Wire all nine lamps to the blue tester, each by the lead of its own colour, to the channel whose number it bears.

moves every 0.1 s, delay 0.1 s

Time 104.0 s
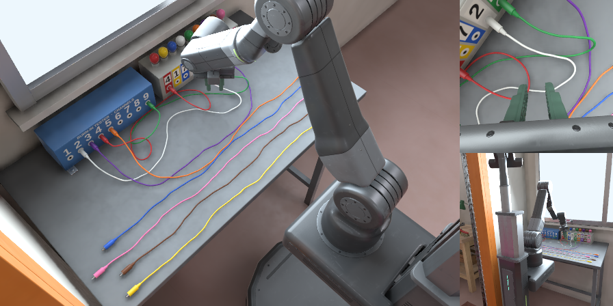C557 R495737462500599517600500497024e531613398

R550499524501515499500
R550499524501514499500
R550499524500514500500
R550500524500514500500
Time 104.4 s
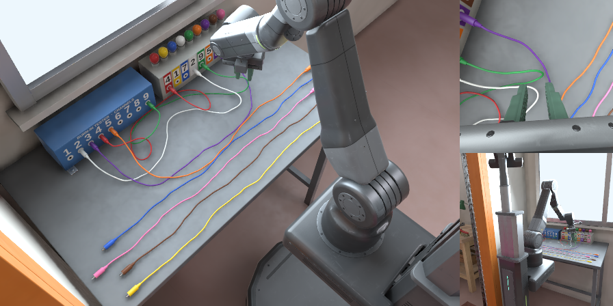C557 R519737474505598517596500473024e542612406

R550501524500514500500
R549501524500514499500
R549502524501514499500
R548503524501514500500
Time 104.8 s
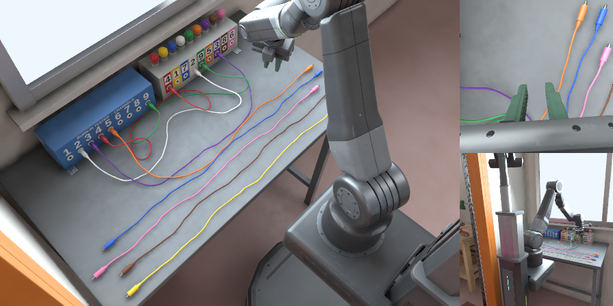C557 R538738483507599515590500456024e548613412

R547505522500514500500
R542506520500514499500
R537509517500514499500
R530509514501513500500
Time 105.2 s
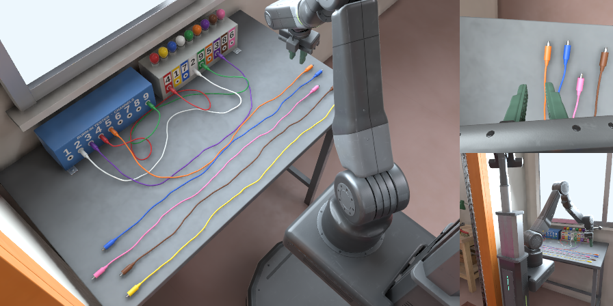C557 R558740493510599513579500438024e556617420

R523508510501510500500
R514505506501506499500
hold
R500499499500501500500
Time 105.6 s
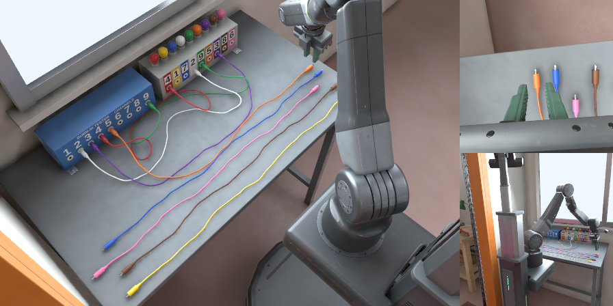C557 R568744498513598512568500427024e560620426

hold
hold
R499510499500499500500
R498521498500498500500
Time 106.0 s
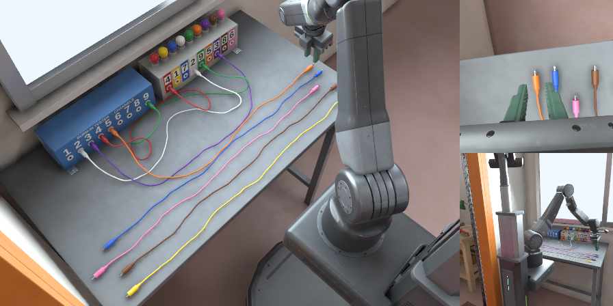C557 R568744498513599512568500426024e560621426

R498525497
R499522498
R500516498
R500510498
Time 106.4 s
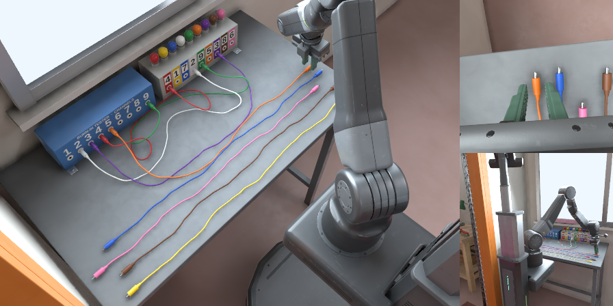C557 R568753498513599512569500428024e559625431

R500504499
hold
hold
hold
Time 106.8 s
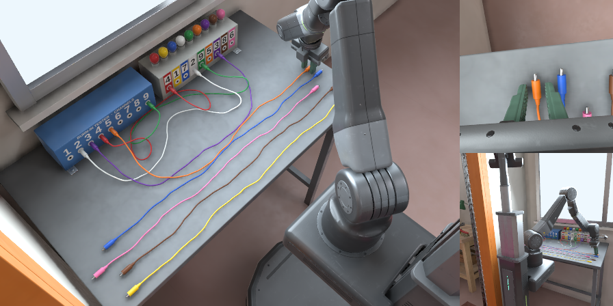C557 R568756497513599512569500428024e558627432

hold
R500499498
R499499497
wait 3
R500499499500499500475
hold
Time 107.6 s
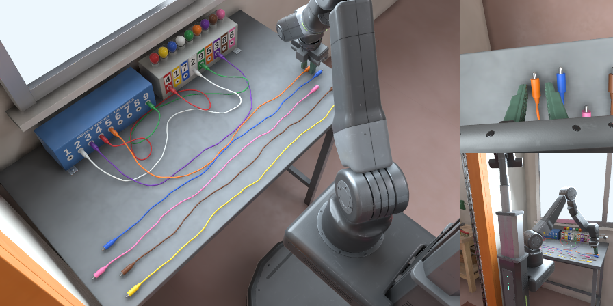C557 R567756497513599512569500428024e558627432

hold
hold
hold
hold
R498496498501498500500
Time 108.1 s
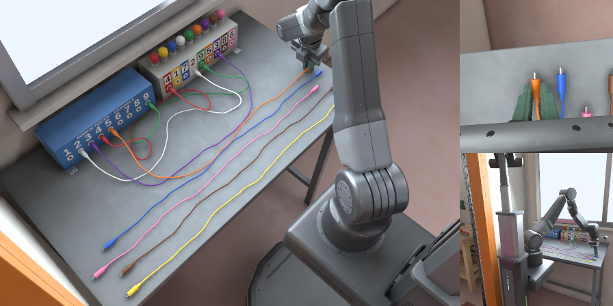C557 R567756497512599512570500428010e558627432

R494490496501494500500
R489484494500489500500
R485479493500484500500
R481476492500482500500
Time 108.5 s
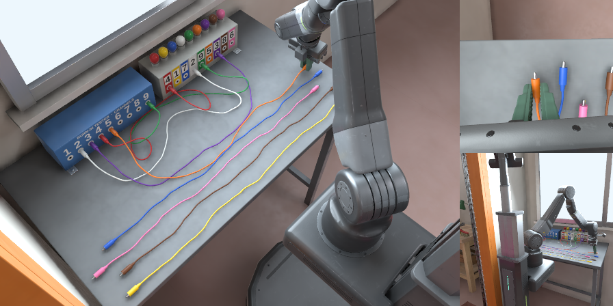C557 R564752496511598514578500437010e558624429

R477474492500481500500
R473475493500481500500
R469478494500481500500
R465481494500481500500
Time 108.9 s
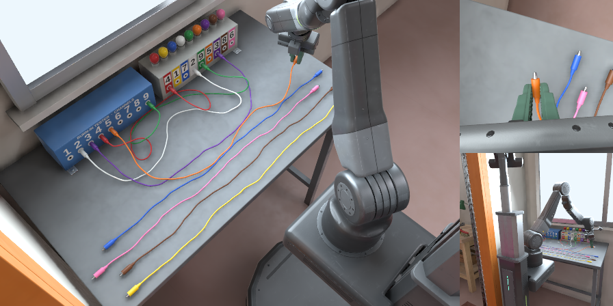C557 R554742493507598516592500461010e555618421

R462486495500481500500
R460490495500481500500
R459494495499481501500
R458496497500481501500
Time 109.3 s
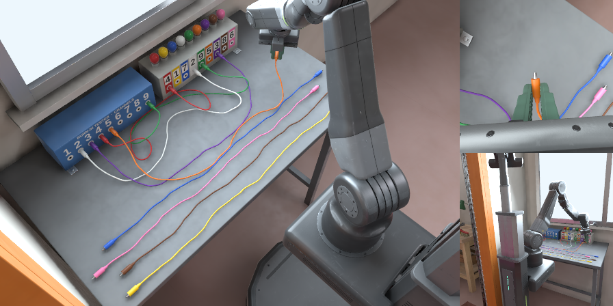C557 R537736491503598517599499489010e550615415

R458499498500481500500
R458500498500481500500
R459502498500481501500
R460503499500481501500
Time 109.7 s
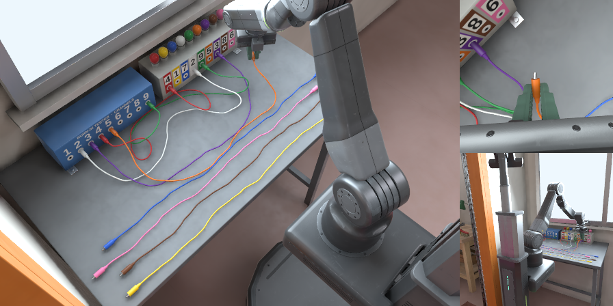C557 R517736491497598517598500521010e541618415

R462505500500481500500
R466508501500481500500
R469511501500481501500
R474513503500481501500
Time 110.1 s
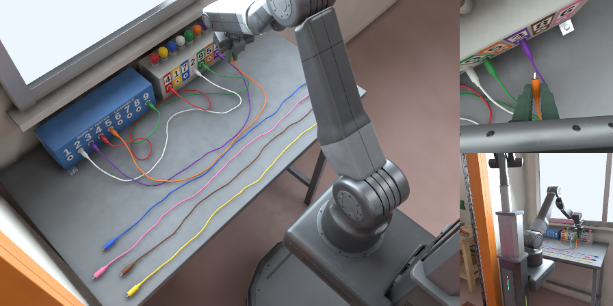C557 R502740492492599515588500547010e534623417

R478515504500481500500
R483515504500482500500
R488513503500486500500
R493509502500491501500
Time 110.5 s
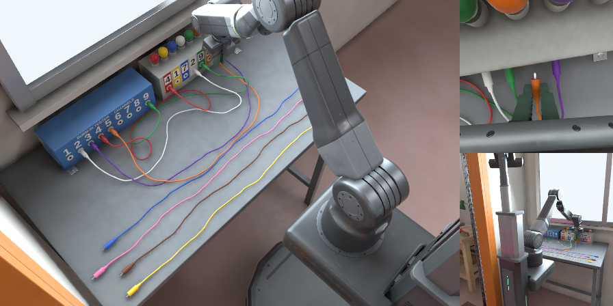C557 R494746493489599512575500567010e530628420

R497504501
hold
hold
R500499502501500500500
R498499504
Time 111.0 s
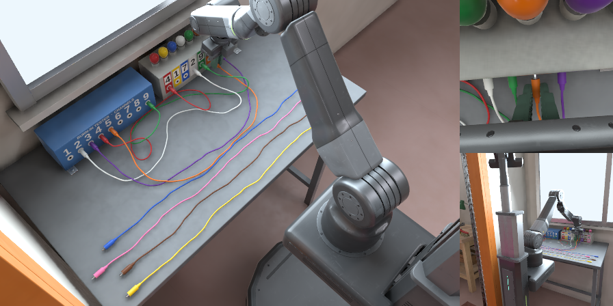C557 R493748494487599512571501571010e528631422

R497499504
R496499504
R495499504
R494499505
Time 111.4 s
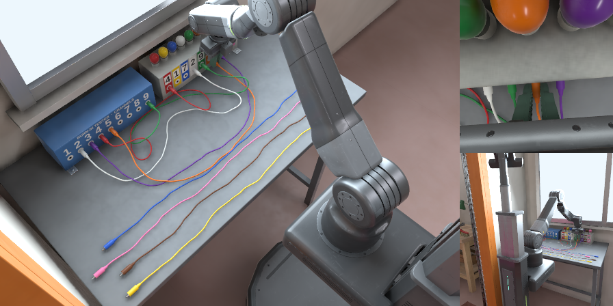C557 R492748496488598512571500571010e528632422

R492499507
R491499508
R492499507
R494499505502500501500
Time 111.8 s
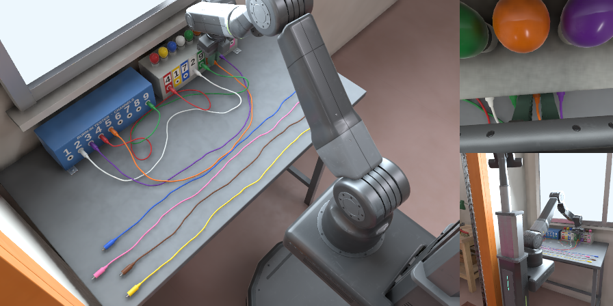C557 R490748497489599511571500571010e527634424

hold
hold
R498499502
R501499498
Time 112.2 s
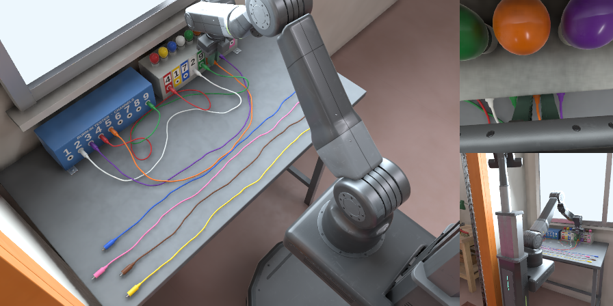C557 R490748498489599511571500571010e527634424

hold
R501499498
hold
hold
hold
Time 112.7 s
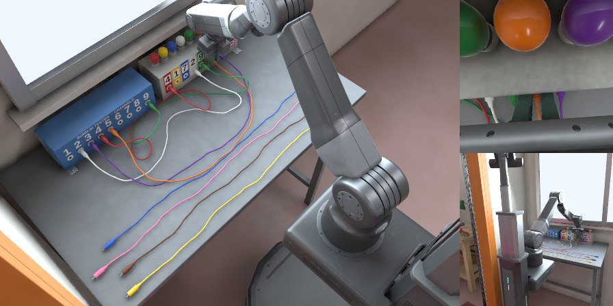C557 R490748498488598513571500571010e527633423

R501498498500500500514
hold
hold
hold
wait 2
